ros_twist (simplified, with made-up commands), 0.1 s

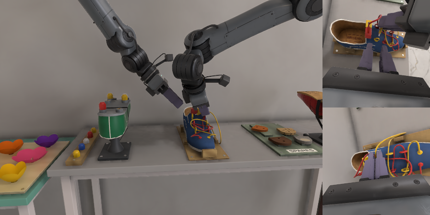R 395 -14 120, 54 -39 -75, -81 0 -59, 6. L 418 75 146, -6 -69 -72, -100 9 0, 20. Base. Camera -310 172 311, 97 -5 -24, -6 -100 -2

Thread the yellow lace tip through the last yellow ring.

right_twist: {linear: {x: 0.016, y: 0.015, z: -0.019}, angular: {x: 0.08, y: 0.03, z: 0.09}}
right_gripper: {position: 0.000}
left_twist: {linear: {x: 0.000, y: 0.000, z: 0.000}, angular: {x: 0.00, y: 0.00, z: 0.00}}
left_gripper: {position: 0.020}
cmd_vel: {linear: {x: 0.000, y: 0.000}, angular: {z: 0.00}}
